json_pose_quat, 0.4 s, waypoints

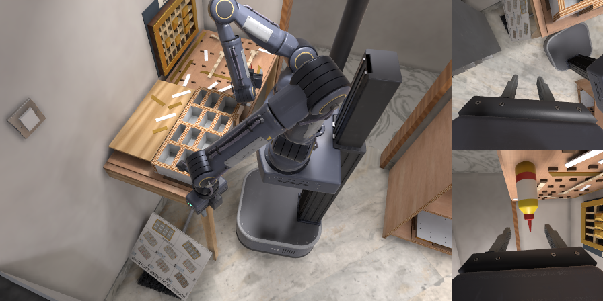R 247 -281 970, -1 -96 -29, 100 -1 0, 72. L 279 425 1051, 0 -1 -100, -58 -81 1, 40. Base. Camera 151 770 1879, 12 -55 -83, -98 -19 -2
{"right": {"position": [0.247, -0.281, 0.970], "rotation": [0.420, 0.572, 0.565, -0.422], "gripper": 0.072}, "left": {"position": [0.279, 0.425, 1.051], "rotation": [0.004, 0.952, -0.307, 0.000], "gripper": 0.040}, "base": [0.000, 0.000, 0.000]}

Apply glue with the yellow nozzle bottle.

{"right": {"position": [0.252, -0.323, 0.899], "rotation": [0.411, 0.577, 0.567, -0.419]}, "left": {"position": [0.279, 0.425, 1.052], "rotation": [0.004, 0.952, -0.307, -0.001]}}
